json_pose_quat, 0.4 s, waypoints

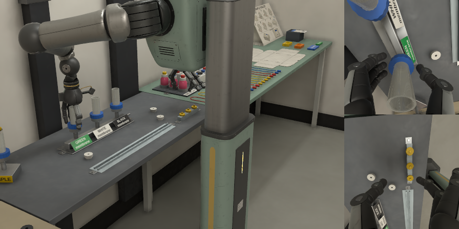R 314 -383 139, -2 0 -100, -100 0 2, 66, tips 0 -43 145, 23 103 129, 0 41 146, -23 102 129. L 498 136 107, 0 1 -100, -90 44 0, 66, tips 0 43 145, 23 -41 147, 0 -42 147, -23 -40 147. Base. Camera -738 1305 806, 51 -77 -38, -84 -55 -1
{"right": {"position": [0.314, -0.383, 0.139], "rotation": [0.006, 0.707, -0.707, -0.009], "gripper": 0.066, "thumb": [0.000, -0.043, 0.145], "index": [0.023, 0.103, 0.129], "middle": [0.000, 0.041, 0.146], "ring": [-0.023, 0.102, 0.129]}, "left": {"position": [0.498, 0.136, 0.107], "rotation": [0.001, -0.527, 0.850, 0.003], "gripper": 0.066, "thumb": [0.000, 0.043, 0.145], "index": [0.023, -0.041, 0.147], "middle": [0.000, -0.042, 0.147], "ring": [-0.023, -0.040, 0.147]}, "base": [0.000, 0.000, 0.000]}

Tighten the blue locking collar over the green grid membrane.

{"right": {"position": [0.314, -0.383, 0.140], "rotation": [0.006, 0.708, -0.706, -0.013], "thumb": [0.000, -0.042, 0.145]}, "left": {"gripper": 0.059, "thumb": [0.000, 0.038, 0.145], "index": [0.023, -0.036, 0.147], "middle": [0.000, -0.036, 0.147], "ring": [-0.023, -0.035, 0.147]}}
